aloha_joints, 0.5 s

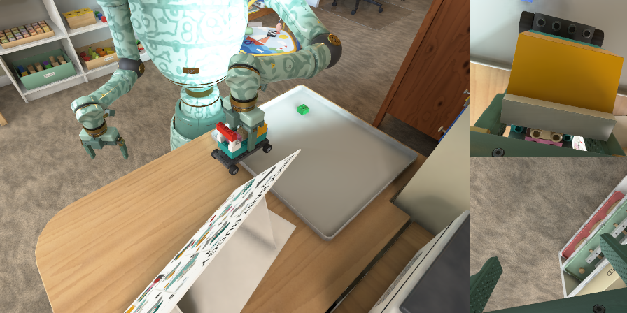R joints 6 -2 11 102 136 123 126, 372 -294 677, 0 0 -100, 0 100 0, 110. L joints 68 37 -65 101 110 -124 51, 487 185 884, 0 1 -100, 76 66 1, 63. Torso joints 301. Base. Camera 1057 169 1440, -67 0 -74, -2 100 1
[1.192, 0.646, -1.137, 1.769, 1.928, -2.167, 0.897, 0.57, 0.105, -0.029, 0.192, 1.787, 2.372, 2.155, 2.196, 1.00, 0.301, 0.000, 0.000, 0.000]

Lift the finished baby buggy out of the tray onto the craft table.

[1.259, 0.336, -1.204, 1.528, 1.866, -2.155, 0.957, 0.52, 0.104, -0.029, 0.192, 1.787, 2.373, 2.154, 2.196, 1.00, 0.301, 0.000, 0.000, 0.000]
